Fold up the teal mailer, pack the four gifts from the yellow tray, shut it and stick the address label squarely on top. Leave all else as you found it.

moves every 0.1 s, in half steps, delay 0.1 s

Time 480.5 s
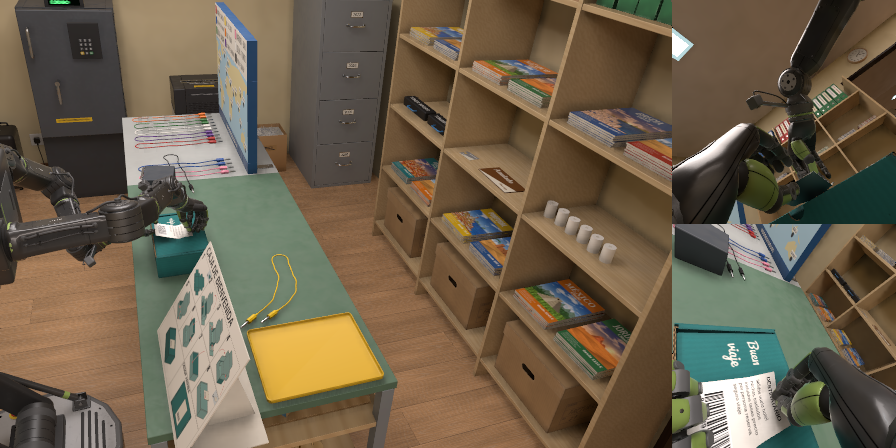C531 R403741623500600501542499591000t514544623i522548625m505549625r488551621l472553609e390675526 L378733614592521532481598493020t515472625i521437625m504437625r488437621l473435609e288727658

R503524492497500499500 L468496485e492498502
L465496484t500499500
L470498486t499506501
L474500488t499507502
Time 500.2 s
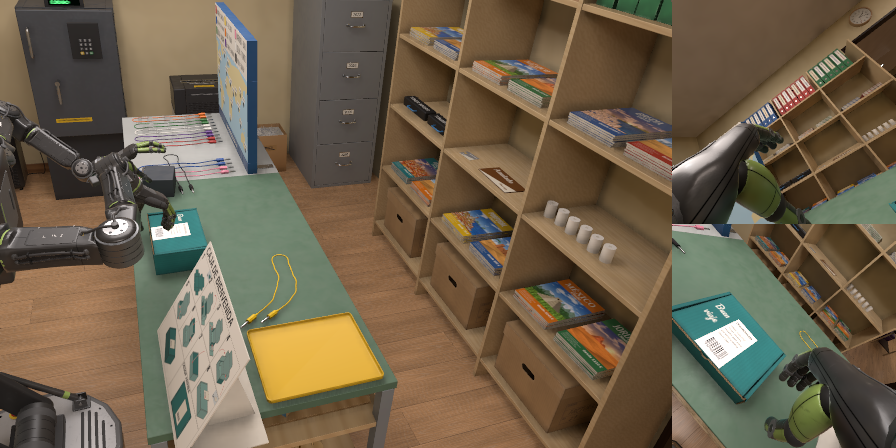C531 R387715586493600495582509557050t515514624i521579625m504579625r488580622l472582610e396674502 L368710673585545528459589483096t515513623i521394624m504394625r488393622l472395602e250677669

L531496536487506500500
L535494543484506499500
L538492550480506501500
L541492555477506503500
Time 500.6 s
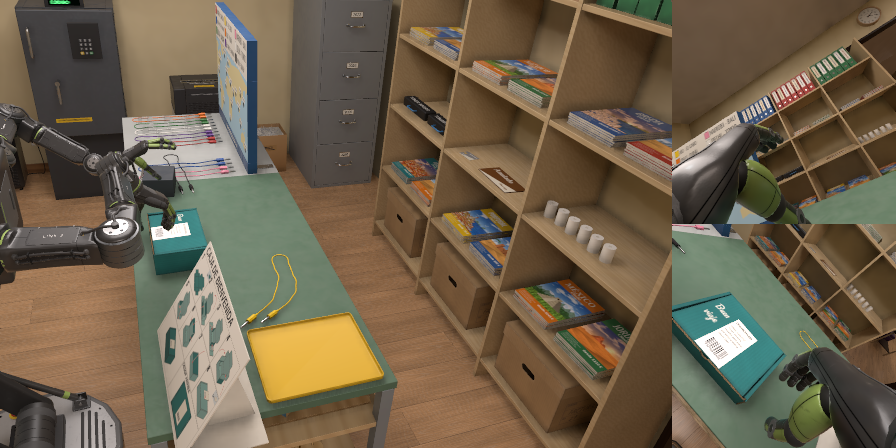C531 R387715586493600495582509557050t515514624i521579625m504579625r488580622l472582610e396674502 L373710680586546521458588477096t515513623i521394624m504394625r488393622l472395602e254680671

R498498496 L546490555473506504500
L546492547471508510500e534512510
L541498529470512517500e534504510
L533508513474514524500e532504506
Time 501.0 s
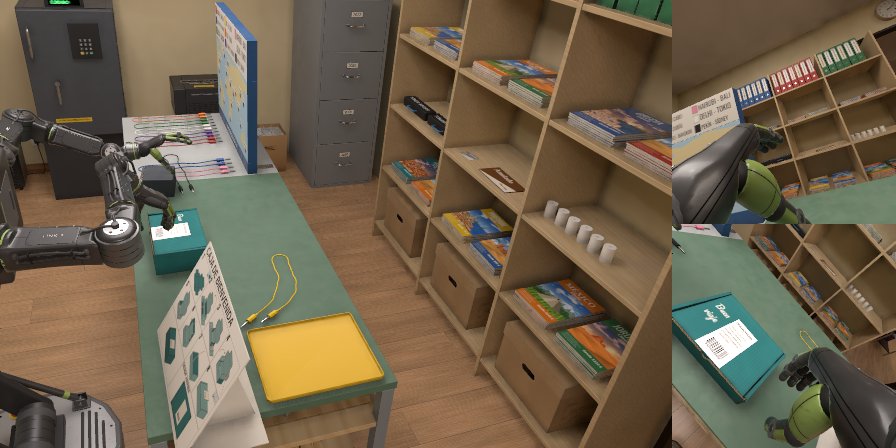C531 R387715586493600495582509557050t515514624i521579625m504579625r488580622l472582610e396674502 L384710692585553505453579461096t515513623i521394624m504394625r488393622l472395602e260683672

L524520504478514531500e530504505
L515524504480510537500e531502505
L509526509480502541500e531500505
L502528513481496543500e534494505
